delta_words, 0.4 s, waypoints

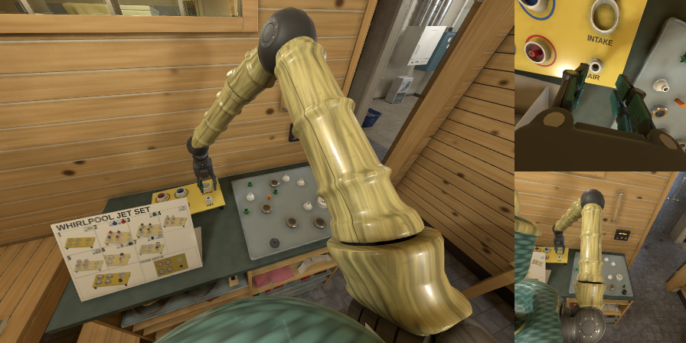R -242 596 600, -1 100 0, 96 1 28, 48. Base. Head -22 40. Camera 754, 0 64 77, 100 0 0

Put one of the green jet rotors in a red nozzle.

R right 157 down 23 near 41 E501500
